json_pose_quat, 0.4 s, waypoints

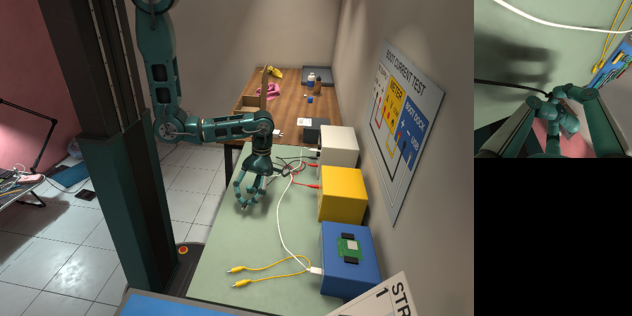R 305 -33 41, -14 -64 -75, -17 -73 66, 19, tips 0 28 104, 7 4 146, -14 8 150. Base. Camera 447 -690 629, -22 81 -54, 97 25 -2
{"arm": {"position": [0.305, -0.033, 0.041], "rotation": [0.350, 0.930, -0.105, -0.034], "gripper": 0.019, "thumb": [0.000, 0.028, 0.104], "index": [0.007, 0.004, 0.146], "middle": [-0.014, 0.008, 0.150]}, "base": [0.000, 0.000, 0.000]}

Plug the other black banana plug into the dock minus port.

{"arm": {"position": [0.345, -0.080, 0.058], "rotation": [0.384, 0.913, 0.126, 0.055], "gripper": 0.004, "index": [-0.006, -0.003, 0.136], "middle": [0.000, 0.000, 0.141]}}
